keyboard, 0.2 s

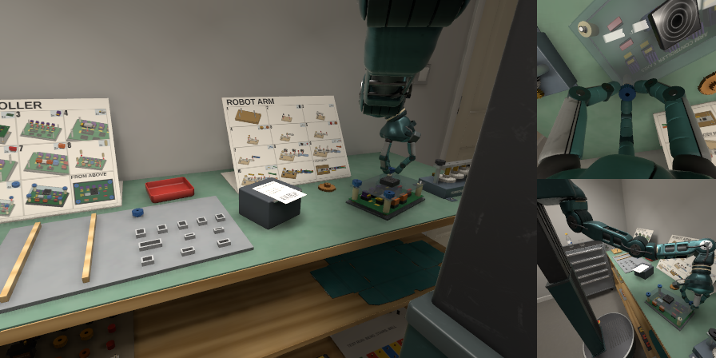R 391 291 872, 1 100 0, -92 1 40, 23, tips 0 -19 152, 19 11 152, -16 9 152. Base. Camera 365, 1 36 93, 100 -3 0

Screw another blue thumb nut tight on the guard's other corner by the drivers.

> q6 z3 thumb 0 -1 0 index 2 1 0 middle -1 2 1
